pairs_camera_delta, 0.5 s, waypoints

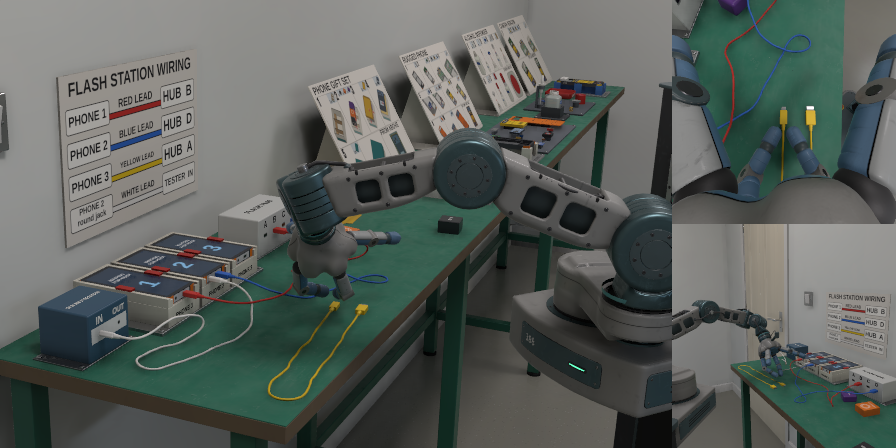R -6 99 1693, 14 56 82, 53 66 -54, 125, tips 0 -126 136, 128 0 134, 0 18 157, -18 0 157. Base. Camera 645, 3 -96 -29

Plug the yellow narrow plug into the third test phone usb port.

position x=-1 y=+9 z=-4 rotation rx=+0.2 ry=+0.3 rz=-0.3 grip=-1 thumb thumb_x=+0 thumb_y=+1 thumb_z=+0 index index_x=+0 index_y=+0 index_z=+0 middle middle_x=+0 middle_y=+0 middle_z=+0 ring ring_x=+0 ring_y=+0 ring_z=-1 | base forward=+0 left=+0 turn_left=+0.0
